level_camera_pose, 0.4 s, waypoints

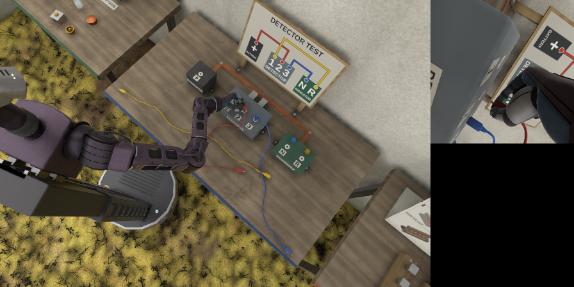R 137 1092 472, 88 28 -37, 37 6 93, 4, tips 14 27 104, 13 50 105, 6 37 54, -8 36 47, -18 35 43. Base. Camera 1204, 1 96 27, 100 -1 0
R534773368588528463537506593004t500500500i500500500m500500500r500500500l500500500 B500500500

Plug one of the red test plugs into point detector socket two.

R534776368588528463537506593000t501507498i501493498r500499501l501499501 B500501500
